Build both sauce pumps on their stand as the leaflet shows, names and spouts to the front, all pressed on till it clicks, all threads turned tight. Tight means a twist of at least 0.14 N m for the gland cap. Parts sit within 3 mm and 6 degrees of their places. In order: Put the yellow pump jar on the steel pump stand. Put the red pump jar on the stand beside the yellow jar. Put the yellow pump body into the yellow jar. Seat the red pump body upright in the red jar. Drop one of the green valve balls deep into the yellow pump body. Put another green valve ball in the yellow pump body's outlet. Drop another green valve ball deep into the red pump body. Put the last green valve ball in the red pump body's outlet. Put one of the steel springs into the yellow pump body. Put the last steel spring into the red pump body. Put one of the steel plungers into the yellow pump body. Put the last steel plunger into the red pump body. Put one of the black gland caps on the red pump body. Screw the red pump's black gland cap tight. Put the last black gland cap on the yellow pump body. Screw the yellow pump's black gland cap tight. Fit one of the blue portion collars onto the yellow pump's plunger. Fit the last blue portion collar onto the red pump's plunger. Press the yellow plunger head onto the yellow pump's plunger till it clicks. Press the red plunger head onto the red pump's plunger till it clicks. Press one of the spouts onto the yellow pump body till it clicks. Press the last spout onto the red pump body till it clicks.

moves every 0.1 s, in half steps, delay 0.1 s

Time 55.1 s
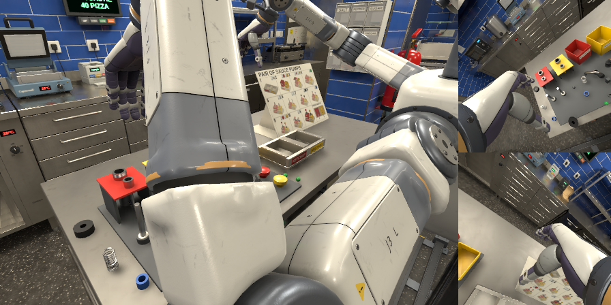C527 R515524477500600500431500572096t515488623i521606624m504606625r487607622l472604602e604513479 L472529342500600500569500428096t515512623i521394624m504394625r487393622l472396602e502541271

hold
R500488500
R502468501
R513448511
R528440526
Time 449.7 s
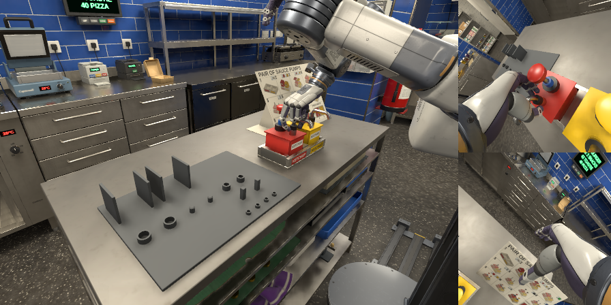C527 R547492512500600500417500556096t515488623i521606624m504606625r487607622l472604602e632491520 L552569442501600499597500526029t515476624i524431625m506432625r490460564l478461559e536491384

L500446500
L500414500e526434474
L503388495t500506501i500493500m500493500r500500501e538416463
L508374477t500518501i500482500m500482500e550402445
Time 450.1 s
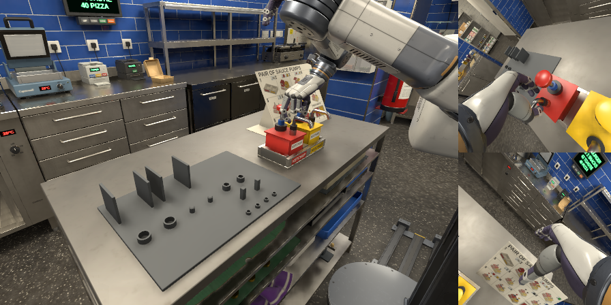C527 R547492512500600500417500556096t515488623i521606624m504606625r487607622l472604602e632491520 L552560442501600499597500526030t515476624i524431625m506431625r490460565l478461560e538485381

L517380454t500529500i500471500m500471500e549412427
L524408427t500530498i500472499m500471500e553422411
L530442411i500482498e539450407
L528470418e524476421
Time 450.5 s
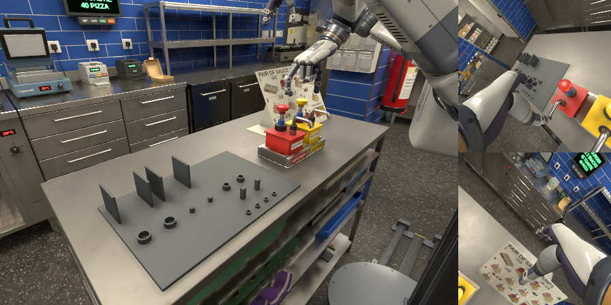C527 R547492512500600500417500556096t515488623i521606624m504606625r487607622l472604602e632490521 L555537434500600499597500526086t515503625i524402626m507402626r490460566l478461560e548467367

L521490439
L510500468i500497499
hold
L500500500
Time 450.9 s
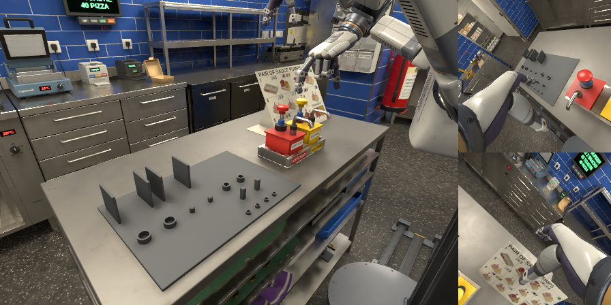C527 R547492512500600500417500556096t515488623i521606624m504606625r487607622l472604602e632491521 L559533420501600499597500526096t515512623i524398625m507394626r490460566l478461560e551464355

hold
hold
hold
hold
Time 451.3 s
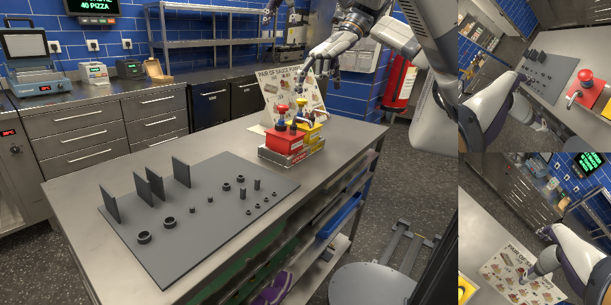C527 R547492512500600500417500556096t515488623i521606624m504606625r487607622l472604602e632491521 L560533420501600499597500526096t515512623i524395624m507394626r490460566l478461560e551464354

hold
hold
hold
hold
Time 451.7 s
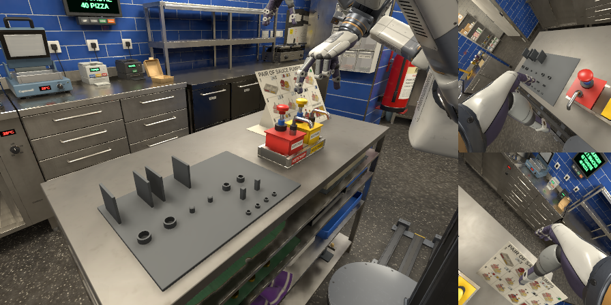C527 R547492512500600500417500556096t515488623i521606624m504606625r487607622l472604602e632491521 L559533420501600499597500526096t515512623i524395624m507394626r490460566l478461560e551464355

hold
hold
hold
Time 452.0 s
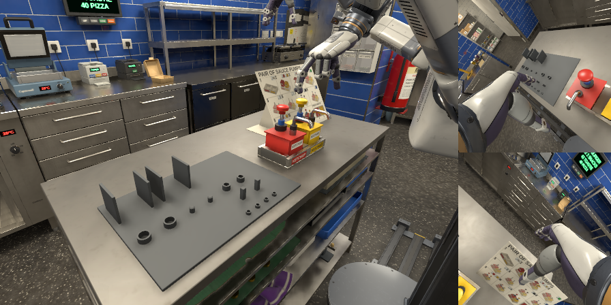C527 R547492512500600500417500556096t515488623i521606624m504606625r487607622l472604602e632491521 L559533420501600499597500526096t515512623i524395624m507394626r490460566l478461560e551464355

hold
hold
hold
hold
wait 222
done
